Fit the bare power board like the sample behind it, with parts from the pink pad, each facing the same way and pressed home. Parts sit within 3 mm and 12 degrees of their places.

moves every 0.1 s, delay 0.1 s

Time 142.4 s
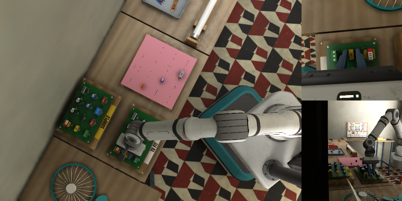C585 R474848224478587456410500545021e561740255

hold
hold
hold
R500489500
R501477501
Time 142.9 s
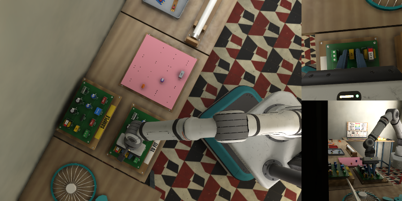C585 R475848224478587456410500545021e561740255

R505466505
R511463510500500500540
R517463518500500500540
R523464524500500500540
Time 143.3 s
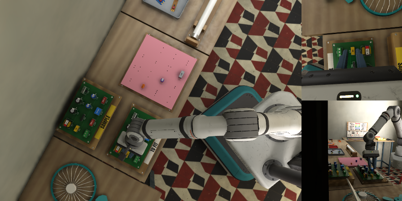C585 R477835226478587456410500545021e567734256

R526465528500500500540
R526466527500500500539
R522471523
R516478517
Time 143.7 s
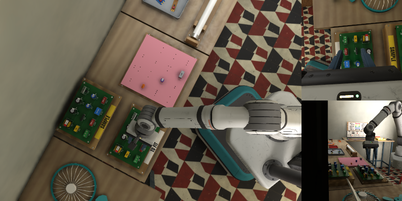C585 R487821238477587456411499545053e579723262

R509488509
hold
hold
hold
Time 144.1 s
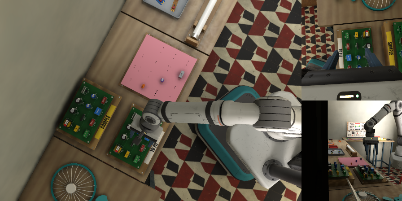C585 R490816241477587456411499545070e584719264

hold
hold
hold
hold
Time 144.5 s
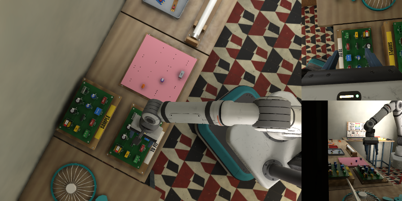C585 R490816241478587456411500545070e584719264

hold
hold
hold
hold
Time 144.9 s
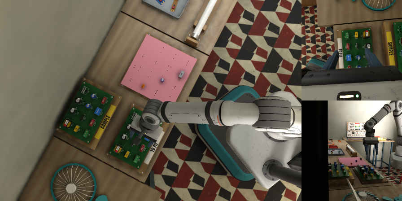C585 R490816241478587456411500545070e584719264

done
